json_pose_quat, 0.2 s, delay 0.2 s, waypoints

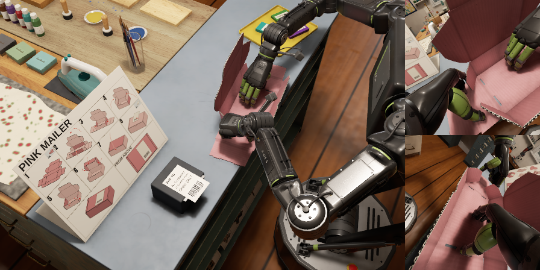R 444 -85 880, 5 -8 -100, 27 96 -6, 80, tips 15 -1 125, 21 94 125, 4 94 125, -12 95 122, -28 96 107. L 474 113 892, -9 -27 -96, -95 30 1, 57, tips 15 3 125, 15 -95 126, 6 -44 74, -10 -40 66, -22 -39 60. Base. Camera 341 941 1955, 18 -59 -79, -96 -28 -1
{"right": {"position": [0.444, -0.085, 0.880], "rotation": [0.031, 0.136, 0.990, -0.034], "gripper": 0.080, "thumb": [0.015, -0.001, 0.125], "index": [0.021, 0.094, 0.125], "middle": [0.004, 0.094, 0.125], "ring": [-0.012, 0.095, 0.122], "little": [-0.028, 0.096, 0.107]}, "left": {"position": [0.474, 0.113, 0.892], "rotation": [0.117, 0.585, -0.798, 0.081], "gripper": 0.057, "thumb": [0.015, 0.003, 0.125], "index": [0.015, -0.095, 0.126], "middle": [0.006, -0.044, 0.074], "ring": [-0.010, -0.040, 0.066], "little": [-0.022, -0.039, 0.060]}, "base": [0.000, 0.000, 0.000]}

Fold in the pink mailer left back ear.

{"right": {"position": [0.441, -0.089, 0.864], "rotation": [0.024, 0.132, 0.989, -0.062], "gripper": 0.078, "index": [0.022, 0.091, 0.126], "ring": [-0.012, 0.096, 0.122]}, "left": {"position": [0.467, 0.071, 0.888], "rotation": [0.100, 0.621, -0.774, 0.073], "gripper": 0.055, "thumb": [0.015, 0.000, 0.125], "index": [0.015, -0.093, 0.126], "little": [-0.021, -0.039, 0.060]}}
